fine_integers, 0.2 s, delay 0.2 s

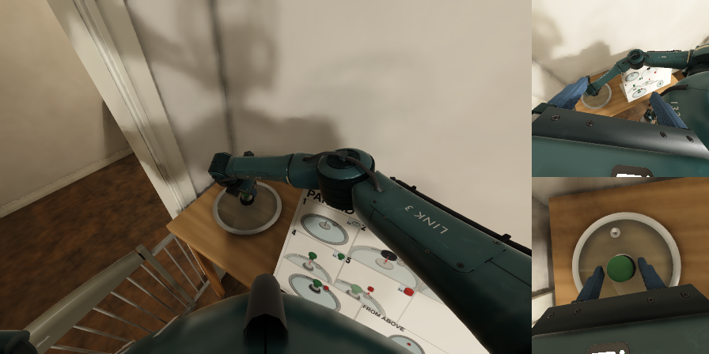R 576 72 946, 43 -19 -88, -40 -92 1, 60. L 245 148 1446, 47 -67 -58, -88 -42 -23, 110. Base. Head 0 42. Camera 113 0 1432, 74 0 -67, 0 -100 0
57586,7216,94573,28891,-6027,7152,5994,24495,14756,144617,20720,-14806,12443,11000,0,0,0,-14,7342

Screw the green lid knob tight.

57523,6868,96295,29030,-5790,7108,5994,24495,14757,144615,20720,-14807,12443,11000,-9,11,-2,-13,7339
